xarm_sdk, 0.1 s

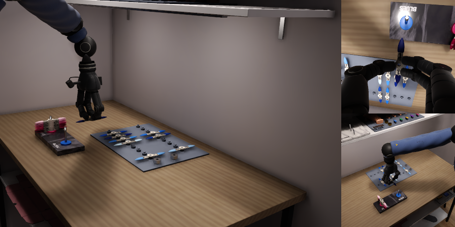R 612 -661 100, -4 -9 -100, 59 80 -10, 9, tips 0 -16 159, 15 16 160, -15 16 160. Base. Camera -592 -1293 534, 92 26 -29, 28 -96 3
arm.set_servo_cartesian([612.4, -661.2, 100.5, -174.5, 1.2, 143.9])
arm.set_gripper_position(53)
arm.move_thumb(0.0, -16.3, 158.5)
arm.move_index(15.2, 15.5, 160.1)
arm.move_middle(-15.2, 15.7, 159.9)
base.move(0.0, 0.0, 0.0)

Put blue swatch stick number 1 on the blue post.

arm.set_servo_cartesian([572.0, -626.1, 106.5, -174.4, 0.0, 144.1])
arm.set_gripper_position(0)
arm.move_thumb(0.0, -11.0, 155.3)
arm.move_index(15.2, 10.7, 157.9)
arm.move_middle(-15.2, 11.3, 157.7)
